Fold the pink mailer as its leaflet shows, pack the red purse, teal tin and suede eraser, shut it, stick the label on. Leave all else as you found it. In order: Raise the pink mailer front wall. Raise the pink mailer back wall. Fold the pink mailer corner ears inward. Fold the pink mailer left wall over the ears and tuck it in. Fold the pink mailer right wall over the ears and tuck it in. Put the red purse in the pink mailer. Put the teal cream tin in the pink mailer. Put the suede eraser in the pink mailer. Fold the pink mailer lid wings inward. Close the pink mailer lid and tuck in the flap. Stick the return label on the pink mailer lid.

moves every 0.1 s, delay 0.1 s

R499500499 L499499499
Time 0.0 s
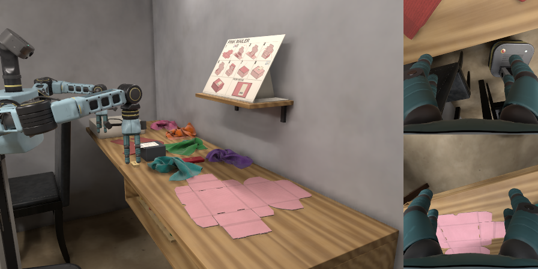C514 R437585528500600500479500598112t519434631i519566631m481566631r481434631e380541478 L356599705500600500521500402112t519566631i519434631m481434631r481566631e280539699

B501498500
B502494502
B504487504
R500500498 L500499498 B506480506
B508472507
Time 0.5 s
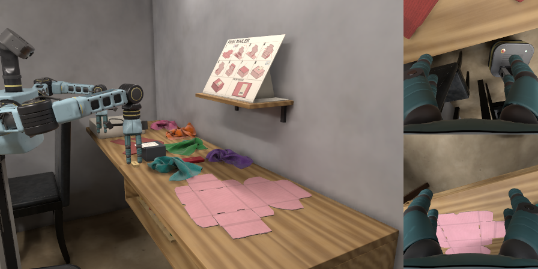C514 R438584527500600500479500598112t519434631i519566631m481566631r481434631e382541476 L357599704500600500521500402112t519566631i519434631m481434631r481566631e281539697

B510466509
B513461510
B515456512
B516450513
B517445515
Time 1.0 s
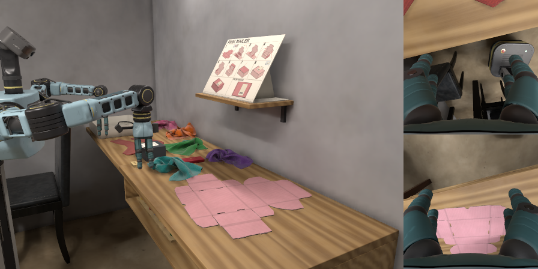C514 R451584514500600500475500597112t519434631i519566631m481566631r481434631e395541462 L363599687500600500525500403112t519566631i519434631m481434631r481566631e286539680

B519441516
B520437517
B521434517
B522432518
B523431519
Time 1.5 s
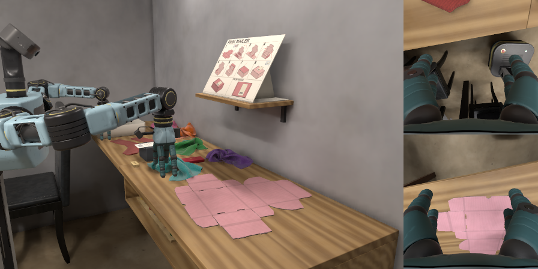C514 R472584493500600500469500595112t519434631i519566631m481566631r481434631e418541440 L373599661500600500531500405112t519566631i519434631m481434631r481566631e297539650

B523429519
B523429519
B523429519
B523430519
B522431519
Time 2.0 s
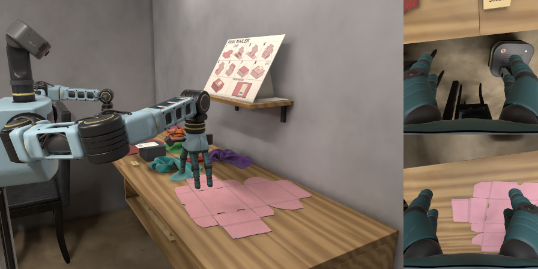C514 R494585474500600500463500593112t519434631i519566631m481566631r481434631e447541415 L385599635500600500537500407112t519566631i519434631m481434631r481566631e311539617

B521433518
B521436517
B520439516
B518443515
B516448514
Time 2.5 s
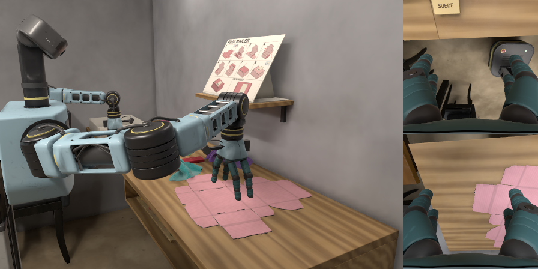C514 R519585456500600500457500590112t519434631i519566631m481566631r481434631e476541394 L400599609500600500543500410112t519566631i519434631m481434631r481566631e327539586

B515453513
B513458512
B511464510
B510470508
B508477506
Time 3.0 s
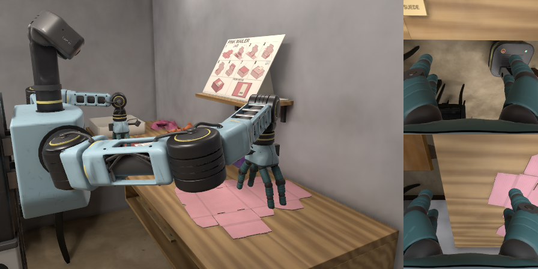C514 R538585443500600500453500588112t519434631i519566631m481566631r481434631e496541380 L412599591500600500547500412112t519566631i519434631m481434631r481566631e339539565

B505483504
B503490503
hold
hold
hold
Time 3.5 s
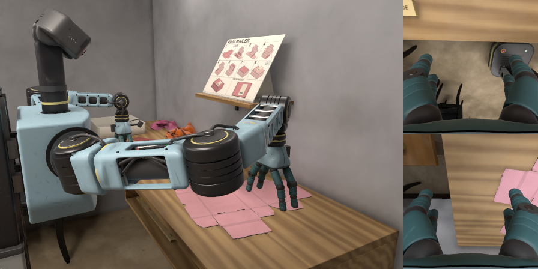C514 R543585441500600500452500588112t519434631i519566631m481566631r481434631e503541376 L415599587500600500548500412112t519566631i519434631m481434631r481566631e343539559

hold
hold
hold
L501500497499500499500
L506501493497499497500
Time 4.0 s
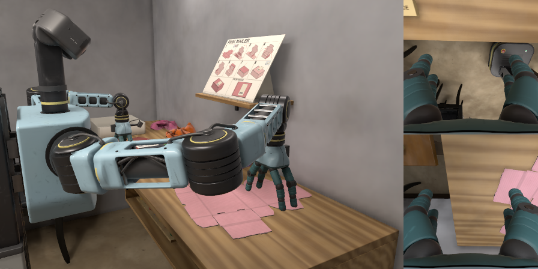C514 R543585441500600500452500588112t519434631i519566631m481566631r481434631e503541376 L414599587500600500548500412112t519566631i519434631m481434631r481566631e343539559

L516504485493499493500
L529505474487497488500
L542505462481495483500
L555501451474493478500
L566494440467489474500
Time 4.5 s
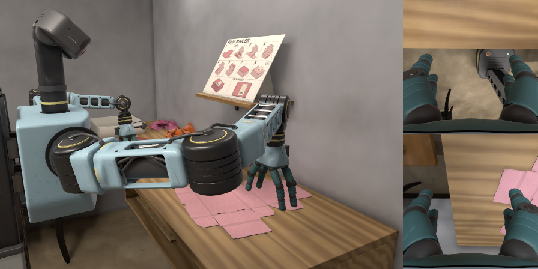C514 R543585441500600500452500588112t519434631i519566631m481566631r481434631e503541376 L424601578513598486550481415112t519566631i519434631m481434631r481566631e345540560

L575483433460485471500
L581469430453480471500
L585455432446476473500
L586443440439471477500
L586437453434467483500
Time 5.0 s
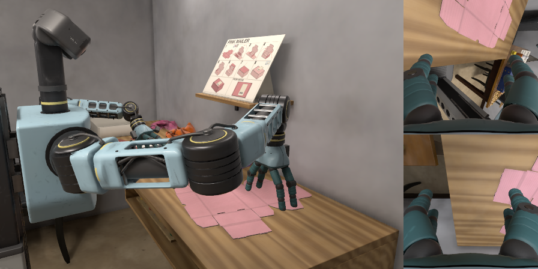C514 R543584441500600500452500588112t519434631i519566631m481566631r481434631e503541376 L452593554548571449548429448112t519566631i519434631m481434631r481566631e351547565

L583437469429464492500e533523514
L580447484426462502500e537518513
L576464497424461513500e541512512
L572487506426460523500e543509510
L564507510433459532500e542502509
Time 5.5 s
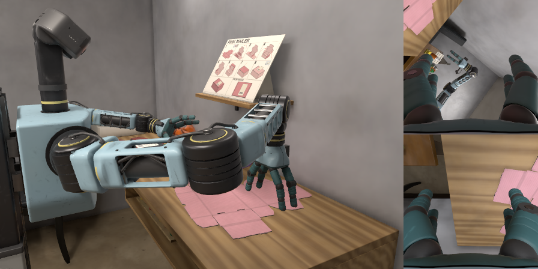C514 R543585441500600500452500588112t519434631i519566631m481566631r481434631e503540376 L488569542584506447542430558112t519566631i519434631m481434631r481566631e364555570

L549517512449459536500e538495506
L530518511465462539500e530484505
L512517507474465542500
L495520498476468547500
L479526485474471552500e529469500
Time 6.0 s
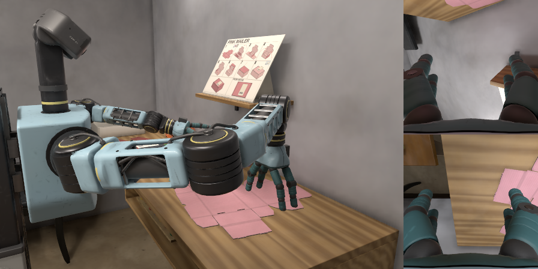C514 R543585441500600500452500588112t519434631i519566631m481566631r481434631e503541376 L505574547595529488514496599112t519566631i519434631m481434631r481566631e378552573

L463529473475474555500e530465498
L449526467479477555500e530462495
L438520465484480554500e526461493
L431511467489483551500e523463491
L430503472494486547500e518466491
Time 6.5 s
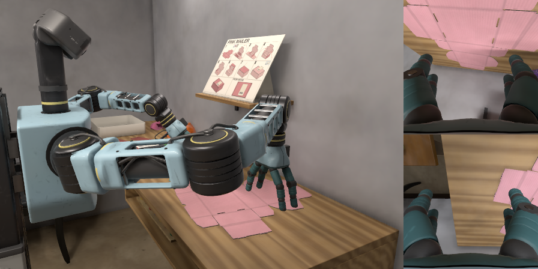C514 R543585441500600500452500588112t519434631i519566631m481566631r481434631e503541376 L491585539561579497477521595112t519566631i519434631m481434631r481566631e388540572

L433496477497489542500e516470490
L441492482500491536500e513474491
L451491487501494529500e511479492
L463491491501496522500e507484494
L476493495501497514500
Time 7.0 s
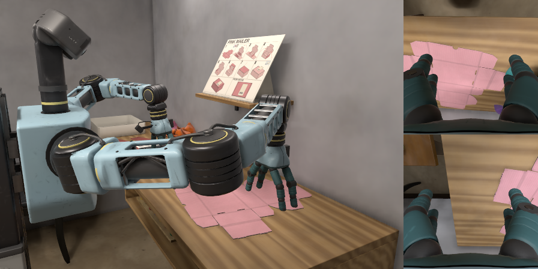C514 R543585441500600500452500588112t519434631i519566631m481566631r481434631e503541376 L464585530509600500453505588112t519566631i519434631m481434631r481566631e392529569

hold
L495498499
hold
hold
hold
hold
